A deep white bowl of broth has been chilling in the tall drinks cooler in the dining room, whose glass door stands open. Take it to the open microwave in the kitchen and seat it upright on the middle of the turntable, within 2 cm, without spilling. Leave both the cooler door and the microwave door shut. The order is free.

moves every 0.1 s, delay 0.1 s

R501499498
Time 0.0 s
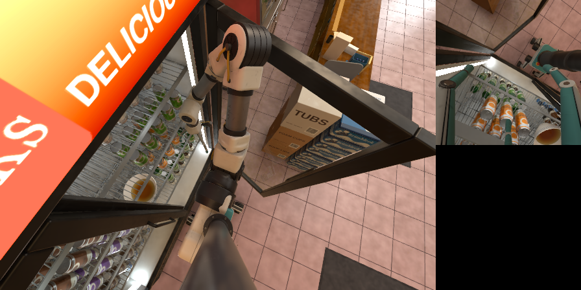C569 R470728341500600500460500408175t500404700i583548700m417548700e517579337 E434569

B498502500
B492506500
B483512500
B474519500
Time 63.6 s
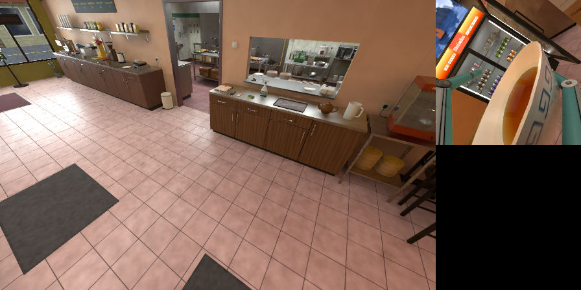C538 R385710106426506433504600504139t500424699i566537700m434538700e373685212 E357538

B485499502
Ri494497501 B485499502
B485499502
B485499502
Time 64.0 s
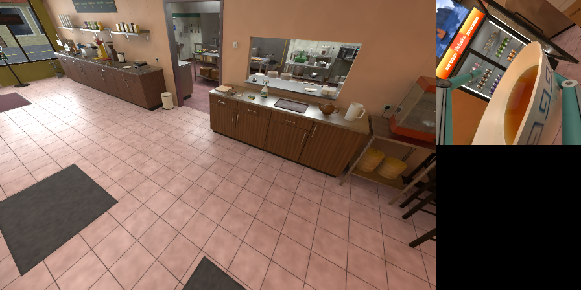C538 R385710106426506433504600504139t500424699i566538700m434538700e373685212 E357538

B485498502
B486498502
Rm507496500 B486499502
B486499502
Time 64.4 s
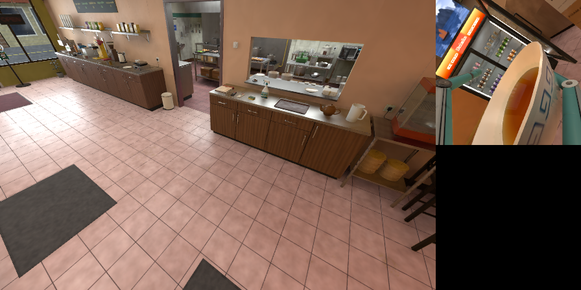C538 R384710106426506433504600504139t500424699i566538700m434538699e373685212 E357538

B486499501
B487499501
Rm506496502 B487499502
B487498502
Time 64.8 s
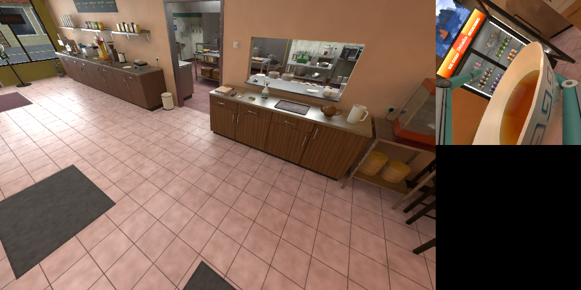C538 R385710106426506433504600504139t500424699i566538699m434538698e373685212 E357538

Ri495496501 B487498502
B487499501
B487499501
B488499502
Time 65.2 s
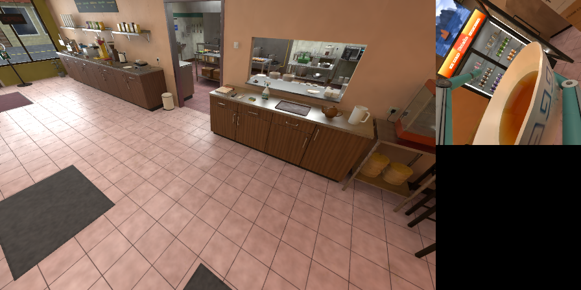C538 R385710106426506433504600504139t500424699i566538699m434539699e374685212 E357538

Rm506495502 B488499502
B488499501
B488499501
B489499502
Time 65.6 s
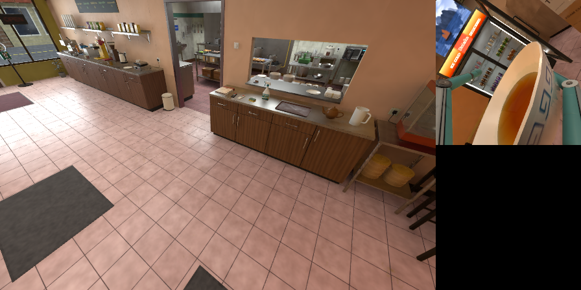C538 R385710106426506433504600504140t500424699i566538699m434539699e373685212 E357538

B489499502
Rm507495502 B489499501
B489499501
B490499501
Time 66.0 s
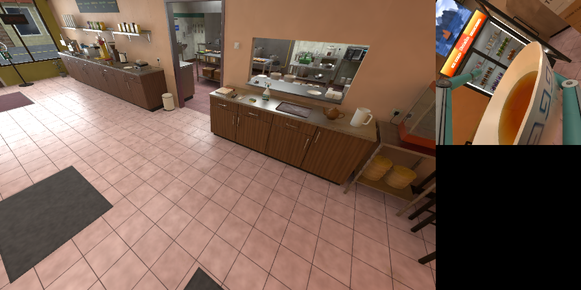C538 R385710106426506433504600504139t500424699i566538699m434538700e373685212 E357538

Ri495497501 B490499501
B490499501
Rm506495501 B490499502
B491500501
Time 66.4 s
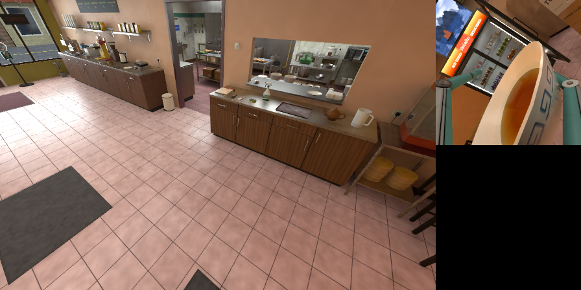C538 R385710106426506433504600504140t500424699i566539699m434538700e373685212 E357538

B491500501
B491499501
Ri494496501 B491499501
B492499501
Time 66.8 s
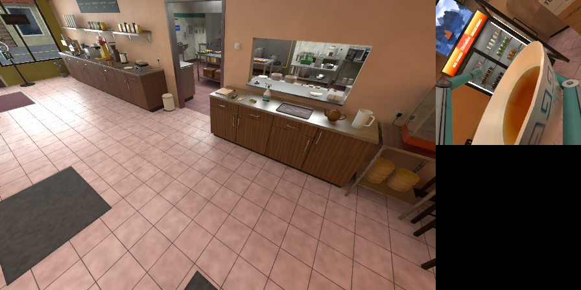C538 R385710106426506433504600504139t500424699i566539699m434537700e373685212 E357538

Rm506496500 B492499501
B492499501
Ri494496502m506497501 B492500501
B493500501
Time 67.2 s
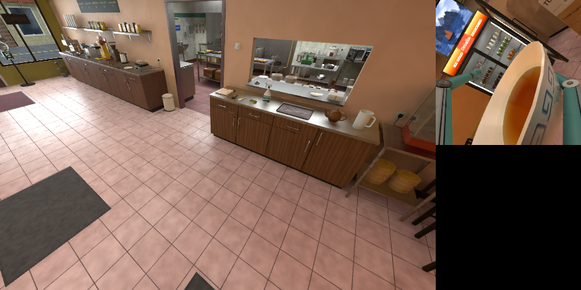C538 R385710106426506433504600504139t500424699i566538699m435537699e374685212 E357538

Ri494495502 B493499501
Rm506496501 B493499501
Rm506495501 B494499501
B494500501
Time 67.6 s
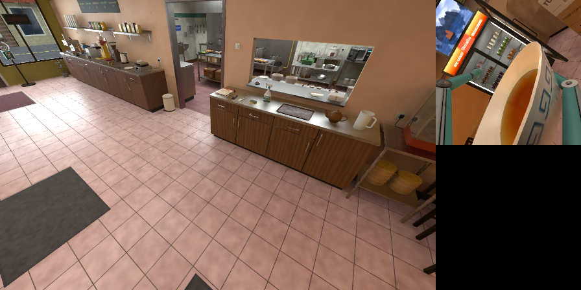C538 R385710106426506433504600504139t500424699i566538700m434539699e374685212 E357538

B494500501
B494500500
B495499500
Rm506495502 B495499501
